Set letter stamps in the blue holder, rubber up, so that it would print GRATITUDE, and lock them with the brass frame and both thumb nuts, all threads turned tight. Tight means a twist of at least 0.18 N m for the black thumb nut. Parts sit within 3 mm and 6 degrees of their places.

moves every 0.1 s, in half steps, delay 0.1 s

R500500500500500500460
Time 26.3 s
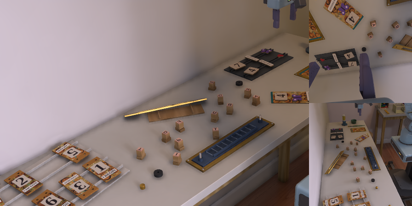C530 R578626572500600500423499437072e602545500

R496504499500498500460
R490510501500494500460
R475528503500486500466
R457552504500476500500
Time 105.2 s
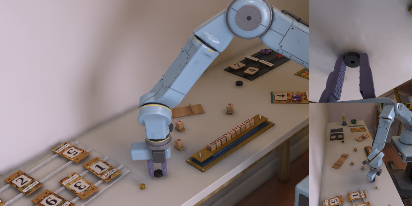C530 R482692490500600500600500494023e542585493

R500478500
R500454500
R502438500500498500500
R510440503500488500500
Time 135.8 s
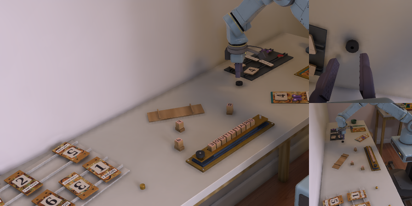C530 R553683604500600500468500405036e579585543

R500540500
R500536500
R502522502
R501510504500500500464
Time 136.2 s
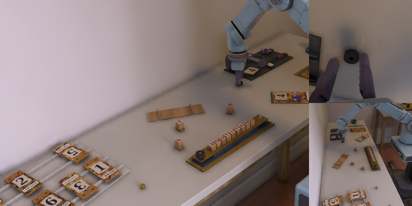C530 R553690604500600500469500405036e579589545

R499504504
hold
hold
hold
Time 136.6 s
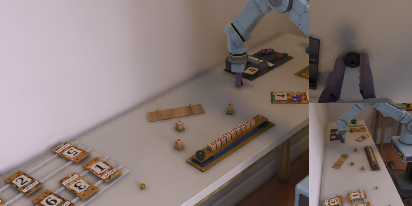C530 R553692605500600500469500405024e578591546

hold
R500498500
R500490500
R500476500
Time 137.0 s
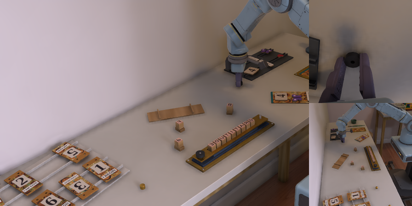C530 R553692605500600500469500405023e578591546

R502452500e500474482
R502436498500496500500
R502440484500484500500
R504460468500468500500
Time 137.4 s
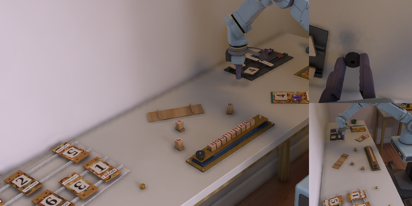C530 R553682605500600500470500405023e579585542

R508482443500440500500
R515496419500414500500
R517500407500402500500
R517500405500398500500
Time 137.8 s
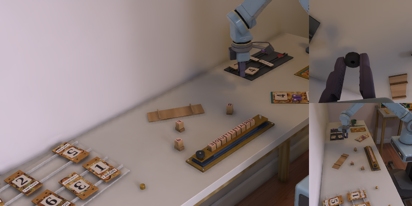C530 R555677593500600500513500401023e585574537

R515500407498398498500
R515498407498394498500
R512500413498396500500
R512500415500398500500
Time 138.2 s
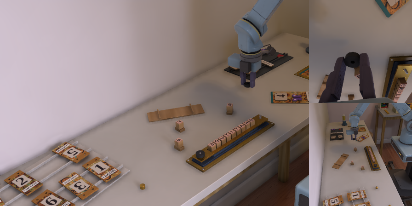C530 R559677572500600500580500440023e593565530

R508500412500398500500
R506500414498398500500
R505500422498406500500e513482480
R503500434498420500500
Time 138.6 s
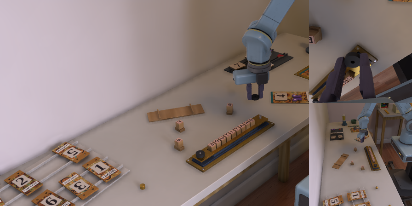C530 R561677553500600501599500516023e599559526

R500504454498448500500
R501508480500476500500
R499506494500492500500
hold
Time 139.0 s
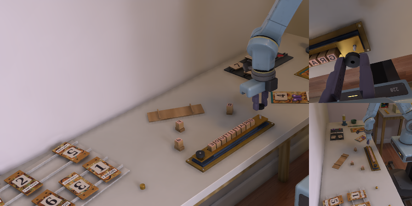C530 R562678542500600500584500555023e600557523

hold
hold
R502510502
R504520503
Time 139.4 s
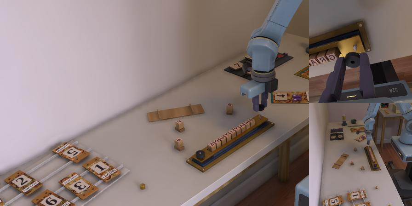C530 R561678542500600500583500556023e600557523

R502522500
R500518498
R500516500
R500514500
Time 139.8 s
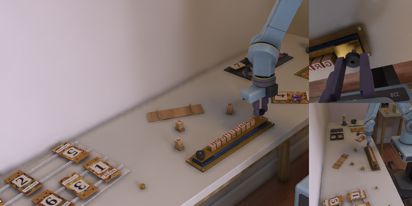C530 R562683542500600500583500556023e597559525

R500512500
R500512500
R500508500
R500504500
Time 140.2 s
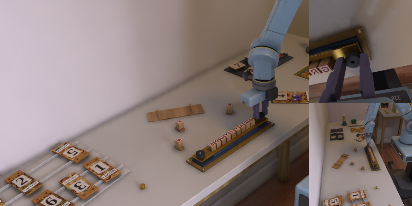C530 R562685542500600500583500555023e595561527

hold
hold
R502502498500518500500
R503502496500542500500
R503502494500574500500
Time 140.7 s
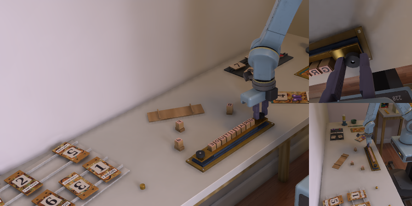C530 R562685542500600500586500551023e595561527

R503502490500600500500
R499502490500612500500
R497502490500616500500
R495502489500618500500
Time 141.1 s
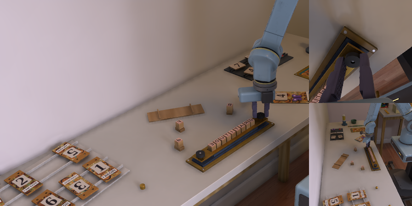C530 R562685540500600500599500487023e590560522

R493502491500616500500e460498468
R491502493500616500500
R491502495500618500500
R490502499500616500500
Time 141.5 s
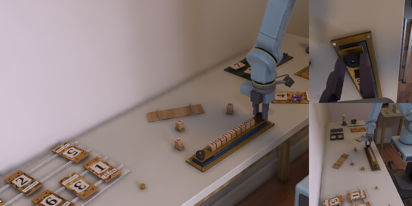C530 R561685538500600500552500415023e582559515

R490502501500616500500
R490502503500616500500
R489502505500618500500
R491502509500616500500
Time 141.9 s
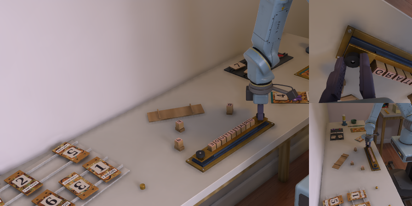C530 R558685538500600500468500405023e575560509

R492502511500616500500e456516468
R496502512500616500500
R498502514500616500500
R502502514500614500500
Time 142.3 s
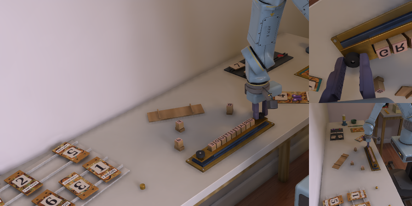C530 R556685540500600500407500464023e567562503

R504502515500616500500
R506502513500616498500
R509502511500618498500
R511502510500614500500
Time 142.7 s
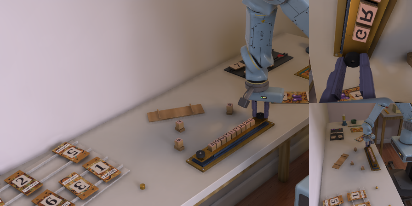C530 R556685542500600500413500549023e558567496

R513502508500614500500
R513502506500616500500e454538467
R514502504502616498500e452542467
R514502500502614498500e458542470
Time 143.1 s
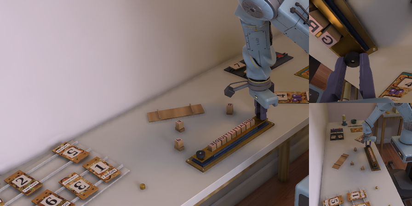C530 R559686543499600500482500598023e549574490

R514502498502616500500e460544470
R513502496502616500500
R511502493500616500500
R509502491500616498500
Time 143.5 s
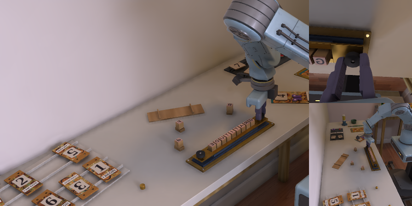C530 R561686543499600500563500577023e541583484

R507502491500616498500
R505502491502614498500
R503502490502608498500
R501500492500586498500
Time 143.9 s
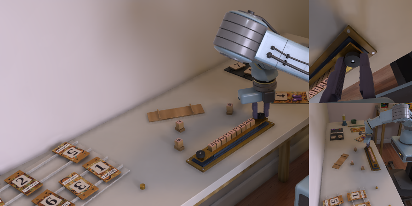C530 R562686541499600500600501502023e534593477

R501500496500558498510
R502500498500530498500
R502502500500510500500
R500502500500502500500
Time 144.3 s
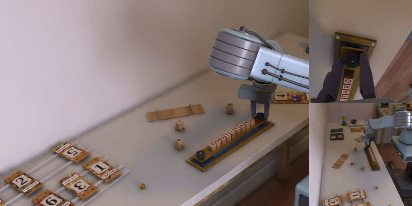C530 R562686540500600500590500457032e530599474

R500500498
R502498498
R506496497500496500500
R506496501500478500500
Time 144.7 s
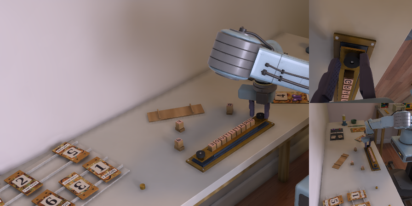C530 R562686539500600500590500456033e530600473

R503498505500454500500
R503500510500426500500
R502500514500404500500
R498500514498392500500
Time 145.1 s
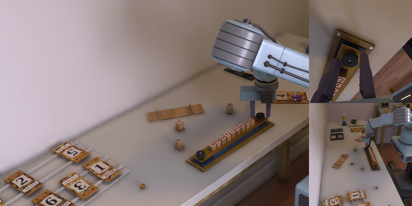C530 R563685540500600500599500489033e533594476

R496500514498386500500
R492500513500386500500
R490500513500388500500e531462526
R487500508500386500500e531464526
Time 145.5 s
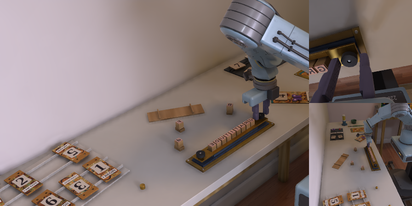C530 R562685543500600500575500566033e540584484

R485500506498386500500
R486500502500384500500
R486500500500384500500
R486498496500386500500
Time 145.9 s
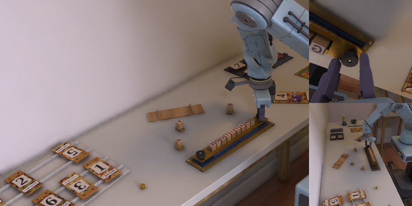C530 R559685545500600500497500600033e548575490

R487500494498388498500
R489500490500386498500
R489500488500386500500
R494500487498386500500
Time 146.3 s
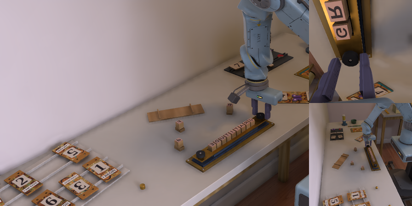C530 R556685543500600500421500562033e556568495

R496500485498386500500e535480521
R500500484500388500500e535482521
R502500484500386500500
R506500487500388500500
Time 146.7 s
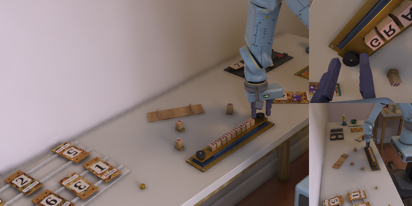C530 R556685540500600500402500479033e565563501

R510500487500388500500
R512500489500384500500
R513500494500388500500
R515500496500388500500
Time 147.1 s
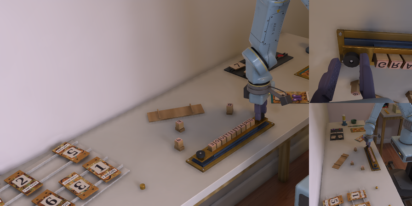C530 R557685537500600500453500412033e574560508

R514500498500386500500
R514500502500386500500
R513500506500386500500
R513500510500388500500e527500524
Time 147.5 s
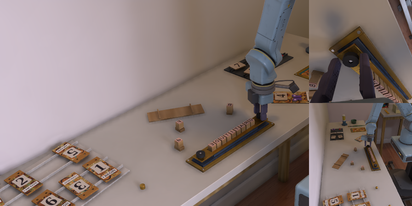C530 R560685537500600500537500407033e582559514

R511500512500388500500e527502524
R507500511500386500500e532504529
R506500515500388500500
R502500514500386500500
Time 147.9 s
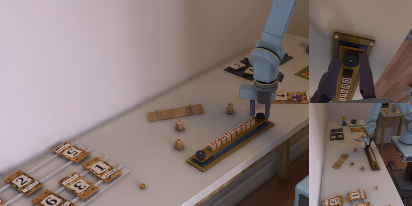C530 R563685539500600500595500468033e588559520

R498500514500390500500
R496500512500414500500
R497500508500446500500
R496500501500472500500
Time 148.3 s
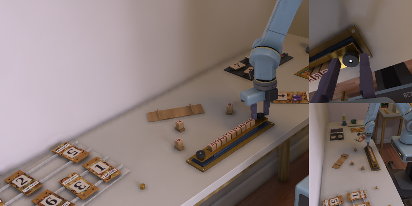C530 R563685542500600500589500545033e595561526

R494500497500490500467
hold
hold
hold
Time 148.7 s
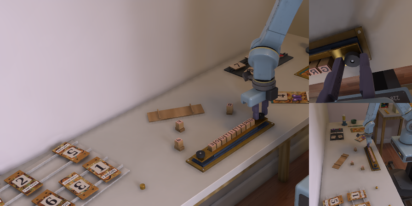C530 R562685542500600500583500556025e596561527

hold
hold
R500502498500520500500
R503504496500542500500
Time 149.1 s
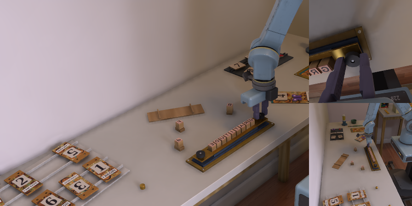C530 R562685542500600500583500556024e596561527

R503504492500572500500
R501504490500600500500
R500504488500614500500
R497504490500616500500e460496468
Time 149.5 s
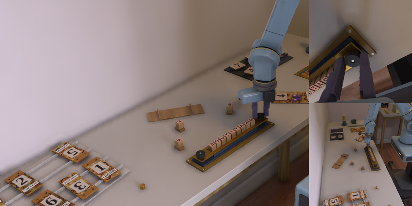C530 R562685541500600500600500507024e592560523

R495504489500616500500e460498468
R493504491500616500500e464500471
R491504493500614500500e465502473
R491504495500616500500e463504475
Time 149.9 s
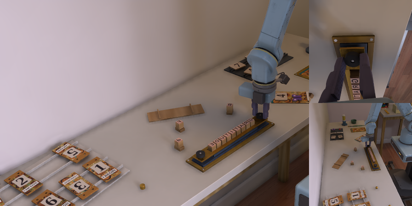C530 R561685539500600500570500428024e584559517

R490504499500618500500e463504475
R490504501500618500500e461506472
R490504503500616500500
R491504505500616500500
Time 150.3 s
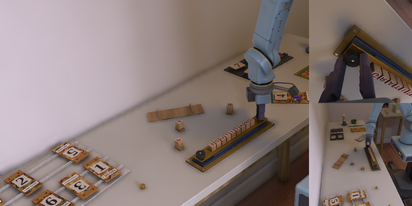C530 R559685538500600500490500401024e577560510

R493504509500616500500
R492504511500616500500
R494504513500616498500
R498504514500616500500
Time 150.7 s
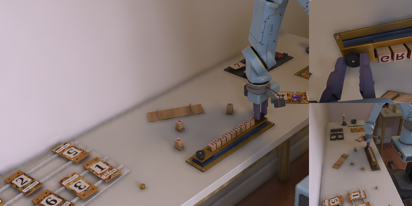C530 R557685539500600500417500444023e569562505

R500504514502616500500
R504504515502616500500
R508504515500616500500e453530471
R510504514500618500500e452532469
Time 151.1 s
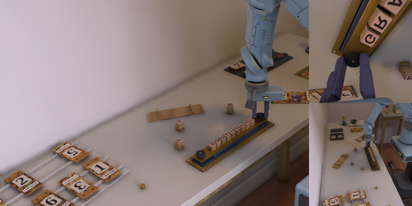C530 R556685541500600500404500527023e561565498

R513504512502616498500
R515504510500616498500
R517504506500616498500
R518504504502616498500
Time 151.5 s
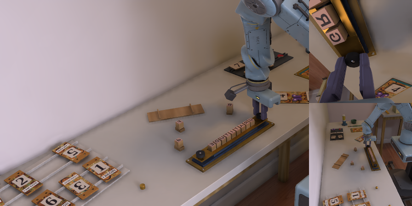C530 R557685543500600499460500592023e551572492

R518504500502618498500
R516504498502618498500
R517504494502616498500
R515504492502616498500
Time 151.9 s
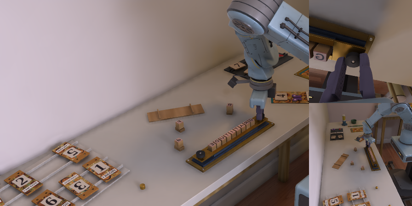C530 R560686543499600499545501589023e543580486

R511504491500616498500
R507504491500616498500
R506502489502612498500
R504502488502608498500
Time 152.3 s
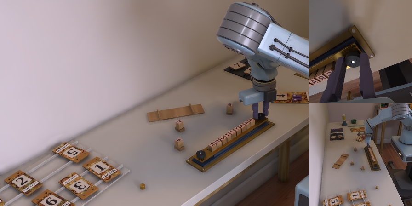C530 R562686541499600499597501523023e536590479

R501502492500586498500
R501502494500558498510
R501502496500532498500
hold
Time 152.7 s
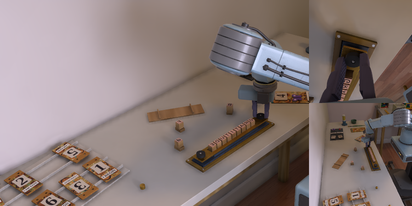C530 R562686540499600500592501460024e531598474

hold
hold
R502500498
R506498499500496500500
R506496501500478500500
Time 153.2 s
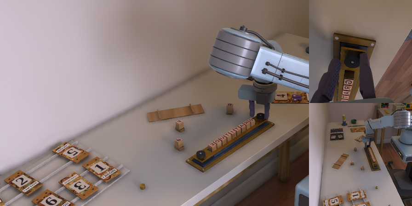C530 R562686539500600500590500456033e531599474

R503498505500454500500
R503500510500422500500e515470522
R502500514500398500500
R498500516498390500500
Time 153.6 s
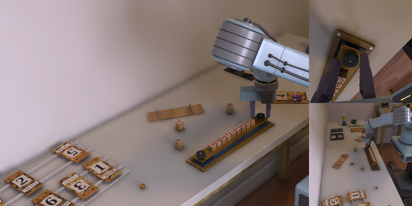C530 R563685540500600500599500490033e533594476

R494500515498386500500
R492500513500384500500
R490500511500384500500
R489500509500386500500
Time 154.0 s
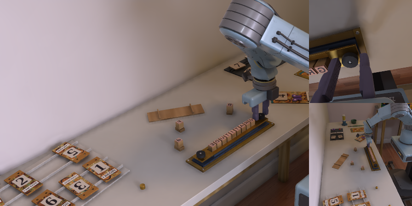C530 R562686543500600500573500568033e540584484

R487500506498388500500
R484498502498386500500
R484500500500384500500
R486500496500384500500
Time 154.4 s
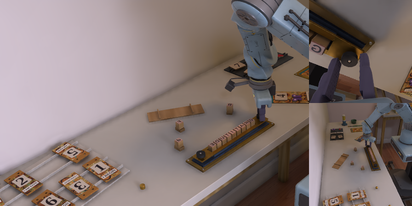C530 R559686545500600500495500600033e548575490

R487500492500386500500e535474521
R487500490500386500500
R492500487500388498500
R496498487500386498500
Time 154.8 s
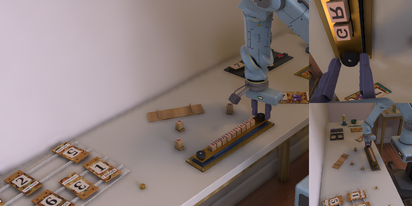C530 R556686543500600500420500560033e557568496

R496500485498386500500
R500500486498386500500
R504500484500388500500
R508500485500386500500
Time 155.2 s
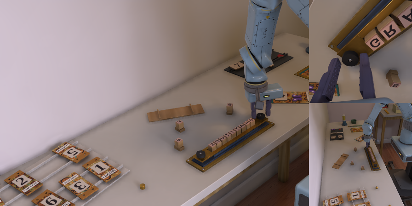C530 R555685540500600500403500478033e566563502

R510500489500386500500
R511500491500386500500
R513500492500386500500
R515500496500386500500
